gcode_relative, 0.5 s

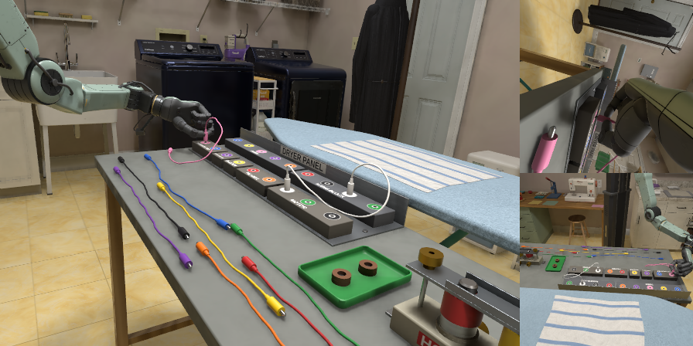R 647 -287 57, -36 -85 -39, 91 -42 6, 0, tips 21 41 128, 25 66 131, 8 54 76, -13 52 67. Base. Camera -463 -716 329, 93 22 -31, 25 -97 6

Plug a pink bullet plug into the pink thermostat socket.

G91 G1 X-1.0 Y0.6 Z-5.1 A-1.7 B-2.9 C0.1 S0.0
M100 (thumb) 2.2 11.1 -7.9
M100 (index) 2.1 -9.3 -9.6
